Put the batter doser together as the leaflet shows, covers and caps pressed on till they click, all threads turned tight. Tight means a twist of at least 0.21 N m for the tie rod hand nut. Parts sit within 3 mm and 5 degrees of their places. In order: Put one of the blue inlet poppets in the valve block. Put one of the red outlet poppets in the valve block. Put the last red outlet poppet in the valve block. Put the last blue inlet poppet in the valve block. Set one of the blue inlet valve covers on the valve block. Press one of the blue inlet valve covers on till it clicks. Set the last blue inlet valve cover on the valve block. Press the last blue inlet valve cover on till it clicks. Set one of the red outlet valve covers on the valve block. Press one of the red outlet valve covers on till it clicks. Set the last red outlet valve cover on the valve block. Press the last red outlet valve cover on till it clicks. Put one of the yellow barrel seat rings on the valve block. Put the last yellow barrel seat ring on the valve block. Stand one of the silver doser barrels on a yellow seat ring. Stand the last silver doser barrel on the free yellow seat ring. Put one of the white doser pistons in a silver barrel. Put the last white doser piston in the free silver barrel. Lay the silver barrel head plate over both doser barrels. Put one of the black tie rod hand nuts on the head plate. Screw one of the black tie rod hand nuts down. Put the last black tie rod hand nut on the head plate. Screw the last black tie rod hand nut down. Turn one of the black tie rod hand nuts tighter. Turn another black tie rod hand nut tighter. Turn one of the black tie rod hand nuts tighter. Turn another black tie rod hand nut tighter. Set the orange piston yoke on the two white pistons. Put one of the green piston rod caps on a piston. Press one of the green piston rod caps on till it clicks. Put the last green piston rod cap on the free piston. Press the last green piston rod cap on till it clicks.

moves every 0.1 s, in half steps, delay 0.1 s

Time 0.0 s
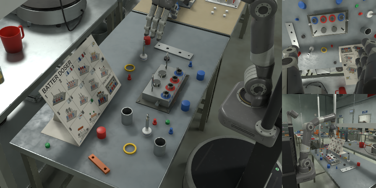C544 R532711570500600500444500417153t500408676i530590678m500590678r470590678e623674551

hold
B497500506
B491500520
B483499538
R502498495 B477499552
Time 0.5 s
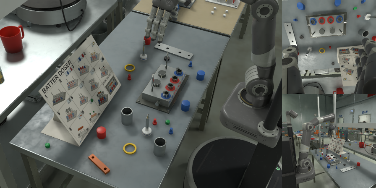C544 R533712561500600500449500414153t500408676i530590678m500590678r470590678e626674547

B475499555
B478499550
B483499538
B491500520
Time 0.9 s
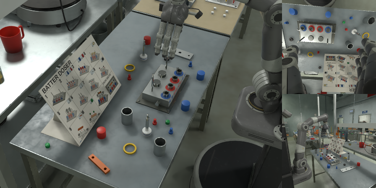C544 R540711537500600500463500407153t500408676i530590678m500590678r470590678e633674537

B502500511
R497502505 B516500521
B529501538
B536501548
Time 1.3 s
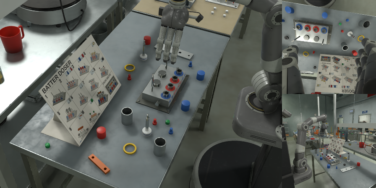C544 R534711530500600500470500405153t500408676i530590678m500590678r470590678e628673537

R498500498 B534501544
B523501532
B509500514
R506498502
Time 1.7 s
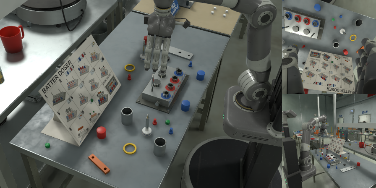C544 R525711520500600500479500402153t500408676i530590678m500590678r470590678e617674536

hold
hold
hold
hold
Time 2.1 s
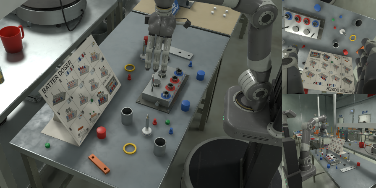C544 R525712521500600500479500402153t500408676i530590678m500590678r470590678e617674536

R508510492t500505500i500495500m500495500r500495500
R513524479498502500500t500512500i500488500m500488500r500488500
R521548471498506500500
R525570469498508500500t500510499i500490499m500490499r500490499
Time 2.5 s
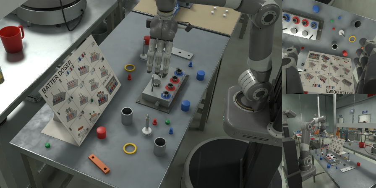C544 R528717517500600499476499403140t500417677i530580679m500580679r470580679e621673536

R526586465496508502500t500508499i500489499m500489499r500489499
R528594461494510502500t500507500i500489500m500489500r500489500
R528596463494512502500t500506500i500488500m500488500r500488500
R526596463494512502500t500507500i500487500m500487500r500487500
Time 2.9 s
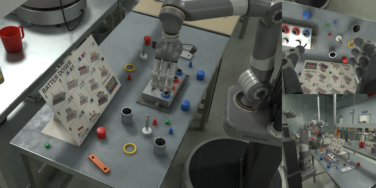C544 R534738509499600496469496405119t500425676i530568678m500568678r470568678e630672537

R526598465494512502500t500507500i500488500m500488500r500488500
R525598469494514502500t500508499i500488500m500488500r500488500
R523600471494512502500t500509499i500488500m500488500r500488500
R519600473496510504500t500510499i500488500m500488500r500488500
